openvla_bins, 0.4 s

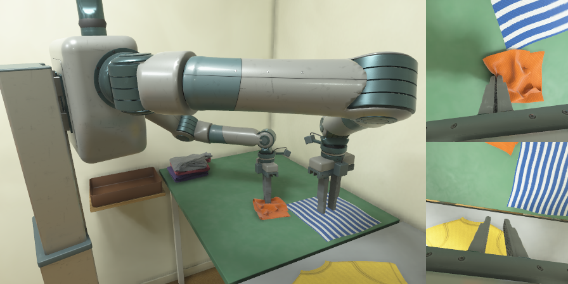R 345 197 869, 3 94 33, 92 -16 36, 30. L 224 238 1181, 6 98 21, 18 20 -96, 3. Base. Camera 1414, -3 -94 -33

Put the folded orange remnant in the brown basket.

128 128 128 128 128 128 59 128 123 127 130 128 129 0 128 128 128
